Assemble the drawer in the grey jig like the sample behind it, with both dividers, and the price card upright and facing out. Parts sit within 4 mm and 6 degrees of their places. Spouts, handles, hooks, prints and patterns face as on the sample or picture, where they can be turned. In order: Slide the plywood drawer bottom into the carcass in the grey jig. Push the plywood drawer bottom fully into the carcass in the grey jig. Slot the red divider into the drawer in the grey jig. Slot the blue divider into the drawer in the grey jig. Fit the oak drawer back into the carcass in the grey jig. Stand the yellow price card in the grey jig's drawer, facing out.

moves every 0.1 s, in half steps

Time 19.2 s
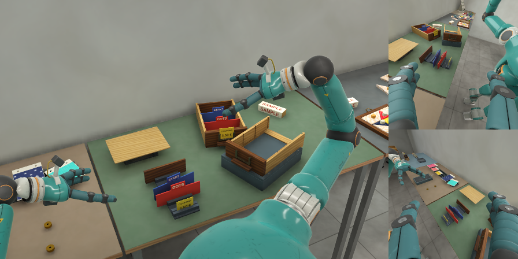C535 R520631471413542525524492597126t500425646i512574647m488574647e604672474 L430672429573546552562488423126t500575645i512426647m488426647e383697344

hold
R502494498 L500492500
R504476496502500500500e494482504 L502474498502500502500e504482504
R504458494502500502500e494464504 L502456496e510464504
R504444494502500502500e498452498 L502442496e512450500
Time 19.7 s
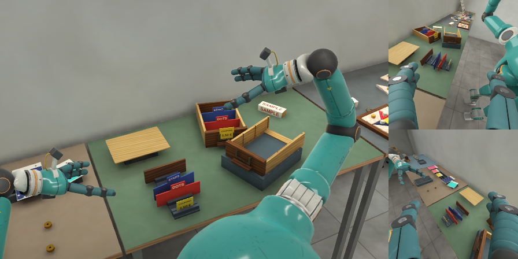C535 R521624470412541526524491597126t500425646i512574647m488574647e604667475 L430664428572546552563489423126t500575645i512426647m488426647e384693344

R502446496e502450494 L502446498500500500500e512448500
R502452498e504454492 L500452498e514454496
R500460500e506460490 L500460500e516456492
R498466502e508464488 L500466502e518456491
R496476506e508472488 L496480504e522464489
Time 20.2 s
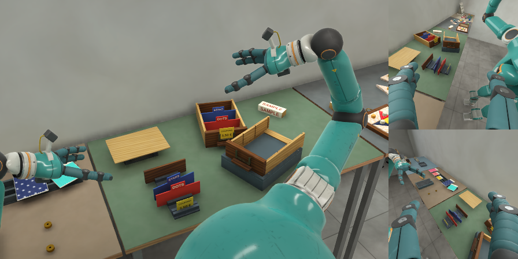C535 R522612470412540526524491597126t500425646i512574647m488574647e605654472 L431652428572546552562489423126t500575645i512426647m488426647e388679344

R492494510498500498500e504488492 L494500504498500498500e520480489
R492506508e500500498 L496510504
R494508506498500498500e500506502
hold
hold
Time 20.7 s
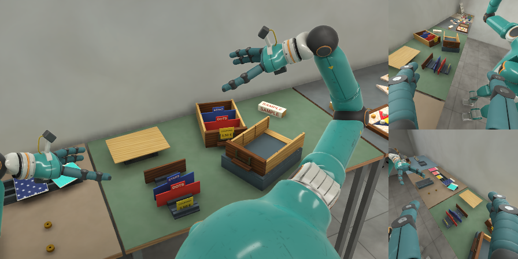C535 R520613472413542525524492597126t500425646i512574647m488574647e605653471 L430653429573545551562488423126t500575645i512426647m488426647e391677342

L502494498500500500500
R502498498 L500498500 E510503
E535509
E568518
E598526
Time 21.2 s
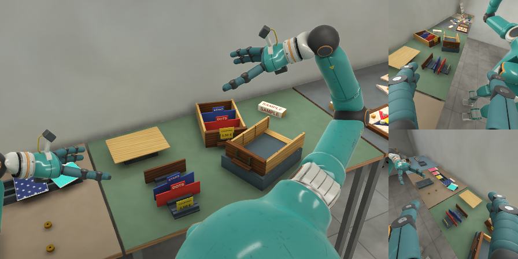C535 R520613471413542525524492597126t500425646i512574647m488574647e606653471 L430653429573545551562487423126t500575645i512426647m488426647e391677342

E613530
E610529
E588523
E553514
hold
